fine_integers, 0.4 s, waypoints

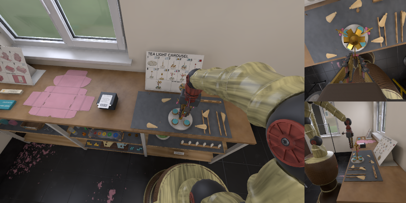R 429 22 203, 0 0 -100, -28 -96 0, 15. Base. Camera 47 193 865, 57 1 -82, 2 -100 0
42859,2232,20284,-31092,4429,-53,1512,0,0,0

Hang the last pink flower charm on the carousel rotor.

43591,1989,19639,-31103,4432,-61,2829,2,-6,-1
